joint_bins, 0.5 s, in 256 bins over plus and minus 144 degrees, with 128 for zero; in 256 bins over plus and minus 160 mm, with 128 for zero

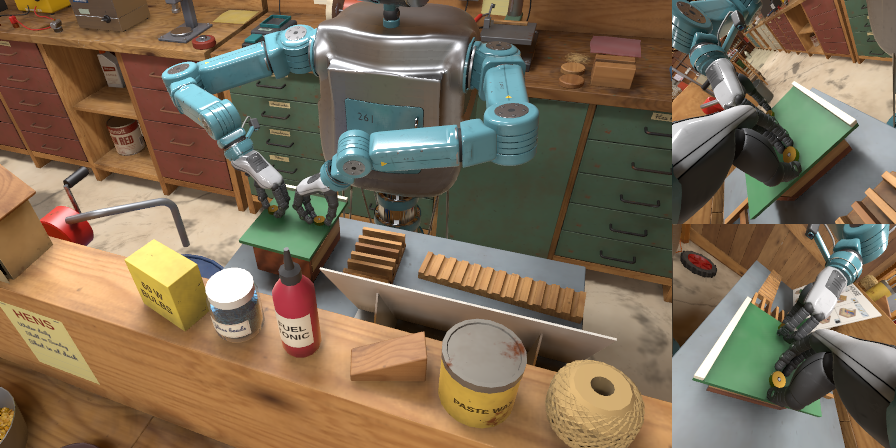R joints 80 60 -72 119 92 -60 -15, 435 -166 120, 0 0 -100, 34 94 0, 27, tips 14 26 124, 24 68 125, 7 68 125. L joints 101 19 -97 94 107 -50 -26, 439 -49 119, 1 2 -100, 9 100 2, 24, tips 17 -27 124, 24 -66 125, 6 -67 125. Torso joints 295. Base. Camera 1220 353 835, -69 -32 -64, -37 93 -6

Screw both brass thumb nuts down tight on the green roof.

129 117 129 111 145 109 87 73 128 128 128 128 128 128 128 128 128 130 128 127 142 91 122 193 70 127 129 129 128 128 128 128 127 128 127 128 128 128
